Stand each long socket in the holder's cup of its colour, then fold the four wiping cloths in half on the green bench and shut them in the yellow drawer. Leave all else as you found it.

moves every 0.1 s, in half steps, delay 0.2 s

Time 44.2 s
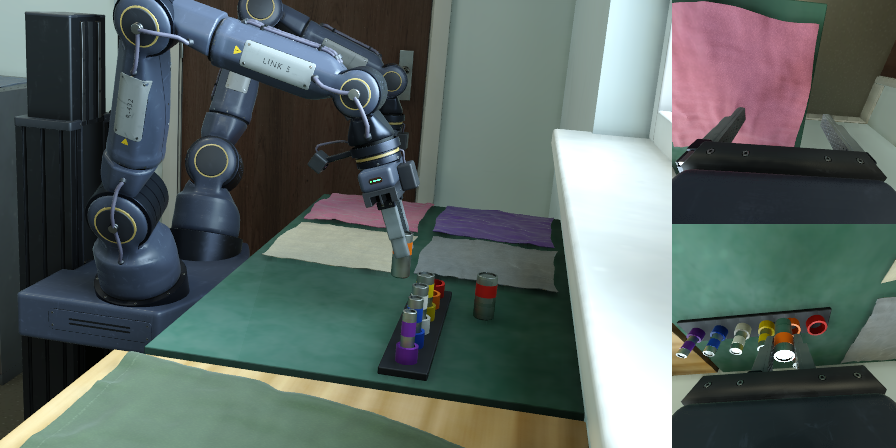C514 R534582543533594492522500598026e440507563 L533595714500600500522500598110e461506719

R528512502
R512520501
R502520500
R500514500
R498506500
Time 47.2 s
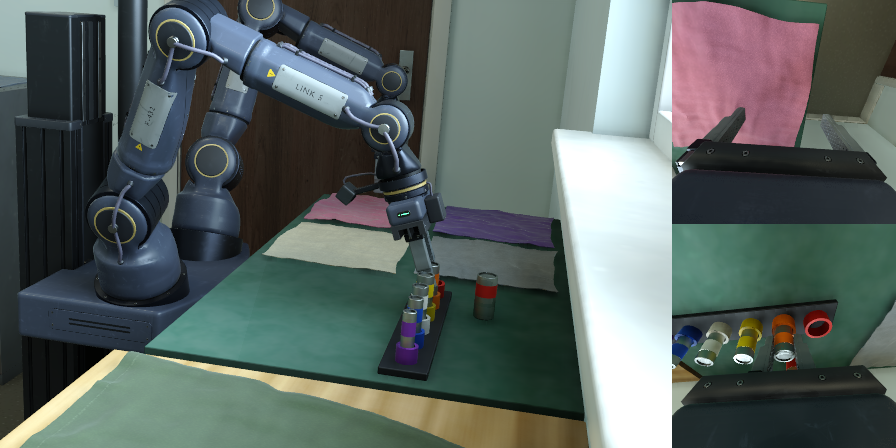C514 R541593544533594492523500597026e450510562 L533595714500600500522500598110e461506719

hold
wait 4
R498490500
R498480502
R498462502
R502452500
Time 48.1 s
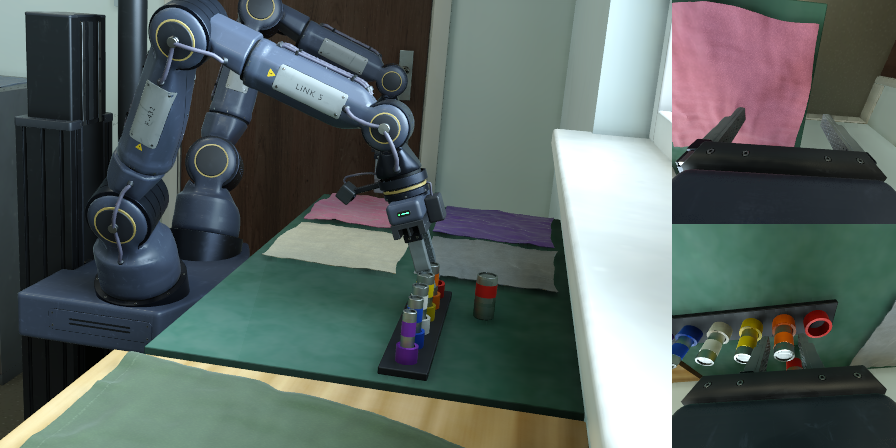C514 R541592543533594492523500597040e449510562 L533595714500600500522500598110e461506719

R512448499498498498500
R526456500498498498505
R546474498500500500500
R565492495500500500509
R571504494500500500500
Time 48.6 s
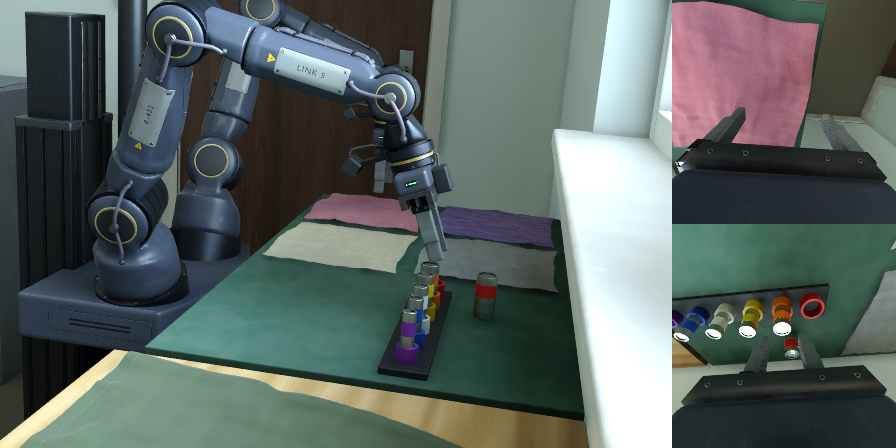C514 R545581543534594492522501598040e452511563 L533595714500600500522500598110e461506719

R567510495500500500509
R546528496
R524546498
R508554499
R502554500
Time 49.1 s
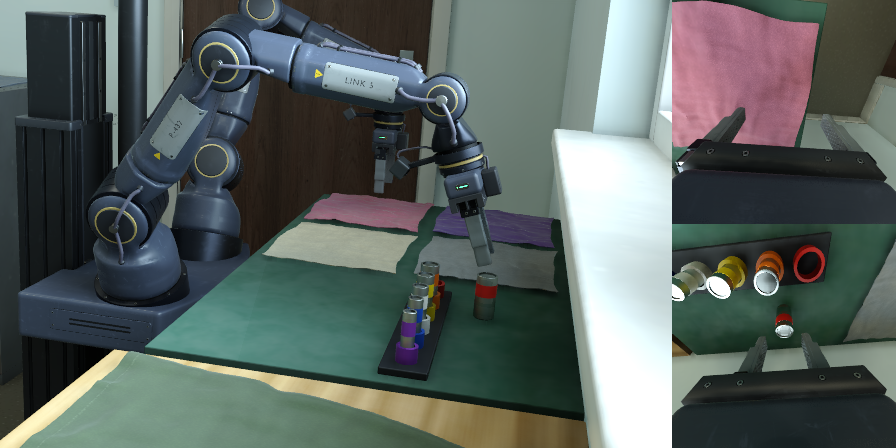C514 R561585542533594492522501598050e466519563 L533595714500600500522500598110e461506719

R498538500
R498526500
R498510500
hold
R498498500
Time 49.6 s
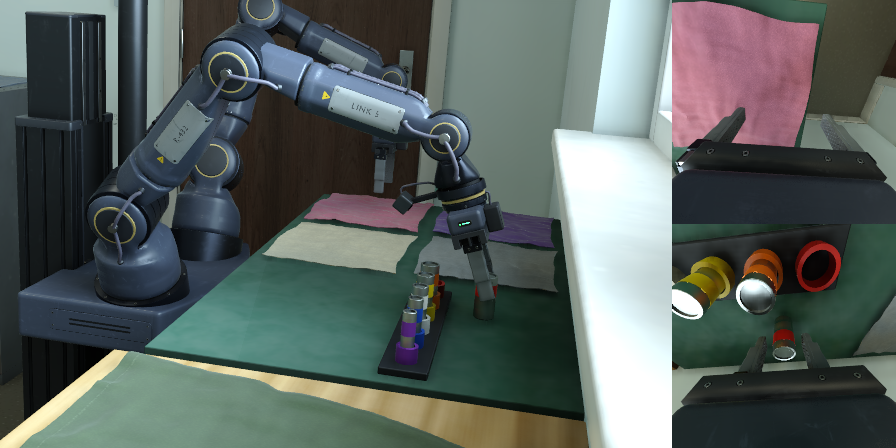C514 R562596542533594492522501598050e468521562 L533595714500600500522500598110e461506719

hold
R498498500500500500468
hold
hold
hold
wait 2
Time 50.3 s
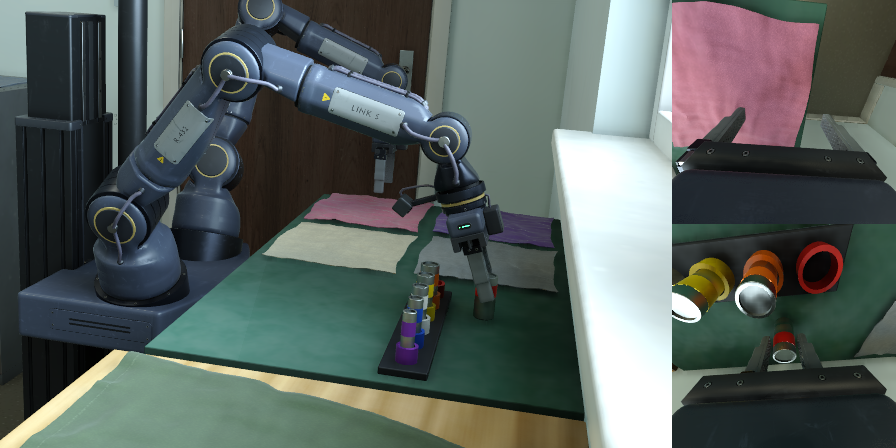C514 R562596542533594492522501598029e468521562 L533595714500600500522500598110e461506719

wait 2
R498490500
R498480500
R500464500
R498456502
R496446506
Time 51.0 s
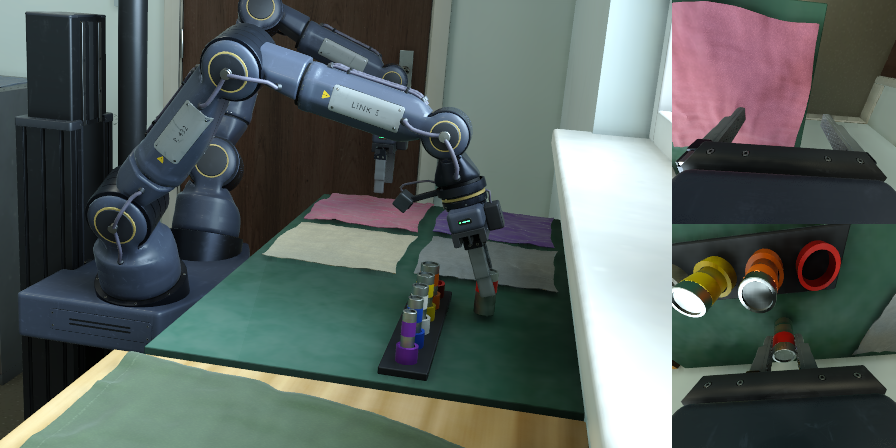C514 R562593542533594492522501598029e467520562 L533595714500600500522500598110e461506719

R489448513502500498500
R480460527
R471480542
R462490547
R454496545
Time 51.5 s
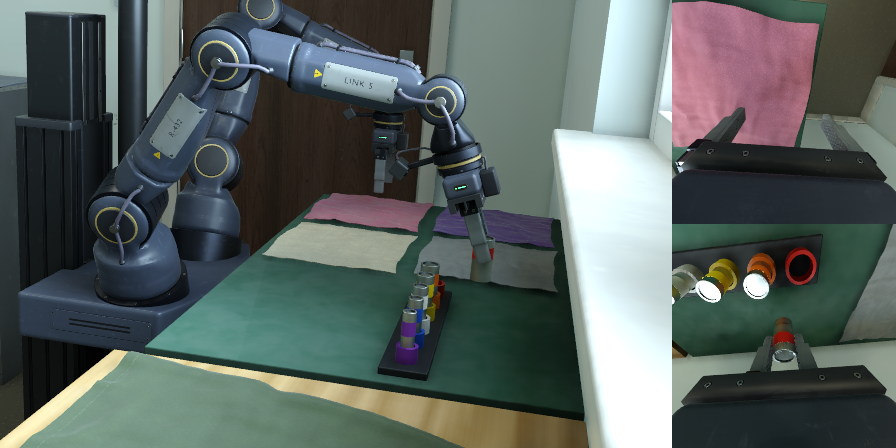C514 R558582548534594493522499598029e462515565 L533595714500600500522500598110e461506719

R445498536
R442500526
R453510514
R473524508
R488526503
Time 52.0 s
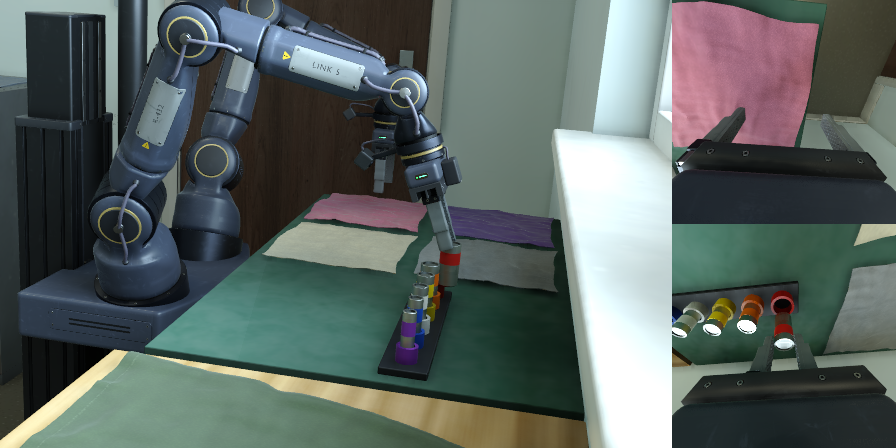C514 R546583556534594493522500598017e450509566 L533595715500600500522500598110e461506719

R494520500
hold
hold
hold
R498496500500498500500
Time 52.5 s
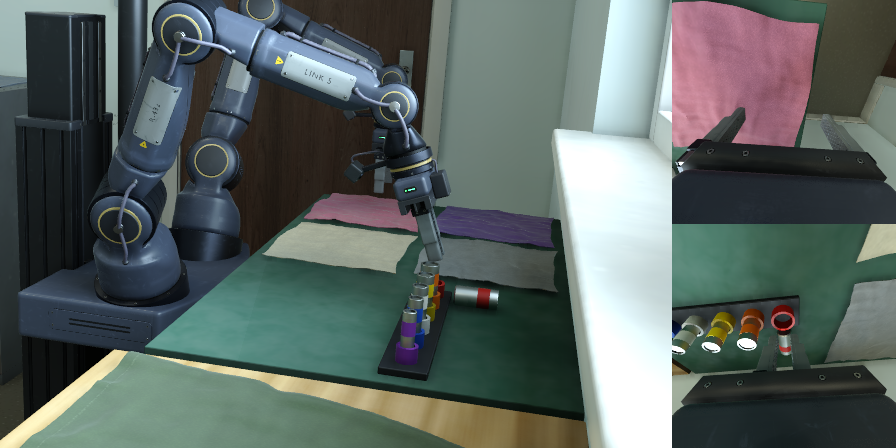C514 R544587556534594493522500598018e449509566 L533595714500600500522500598110e461506719

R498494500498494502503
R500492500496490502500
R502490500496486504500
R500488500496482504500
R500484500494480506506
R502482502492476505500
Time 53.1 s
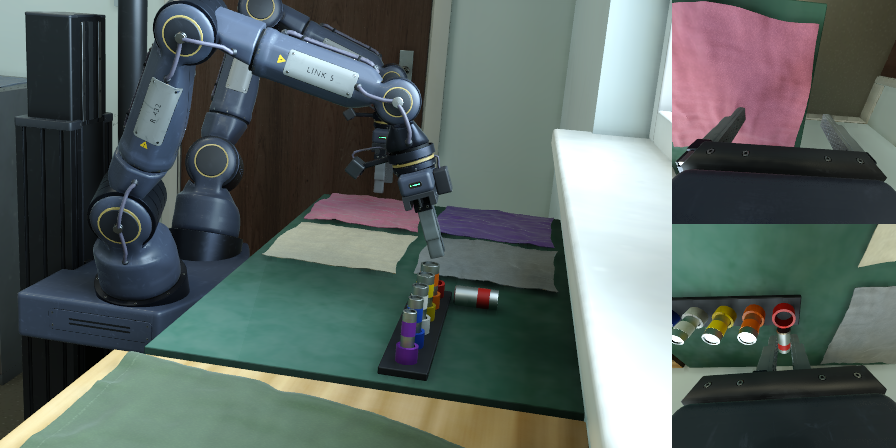C514 R545585556532594493512503599021e450509566 L533595714500600500522500598110e461506719

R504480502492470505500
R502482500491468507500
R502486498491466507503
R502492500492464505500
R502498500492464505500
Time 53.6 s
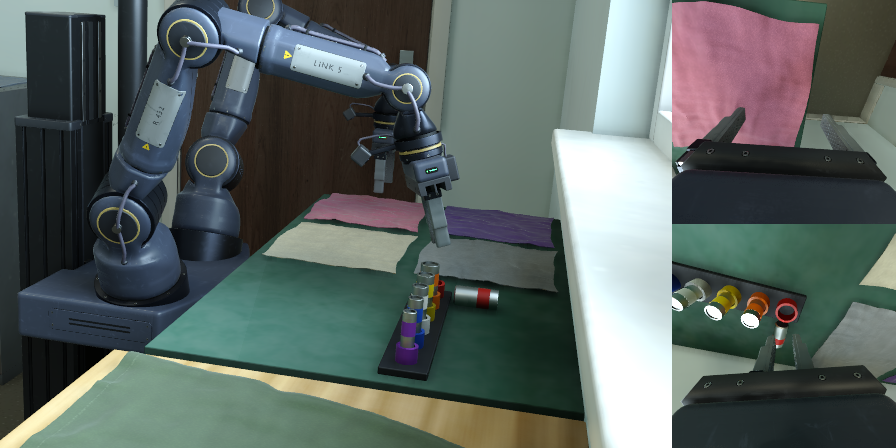C514 R546581556528596494485511598027e452510565 L533595714500600500522500598110e461506719

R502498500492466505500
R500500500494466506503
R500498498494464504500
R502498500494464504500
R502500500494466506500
